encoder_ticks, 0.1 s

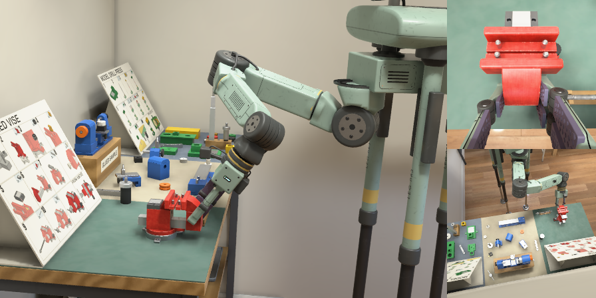R joints 29 108 -94 131 -110 91 118, 655 176 861, 56 -15 -82, -26 -97 0, 37. Torso joints 619. Base. Camera 836 1540 1355, -17 -96 -24, -99 16 4
2383,3276,977,3540,791,3088,3396,37,619,0,0,2048

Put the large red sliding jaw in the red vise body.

2383,3276,977,3540,791,3088,3396,50,619,0,0,2048
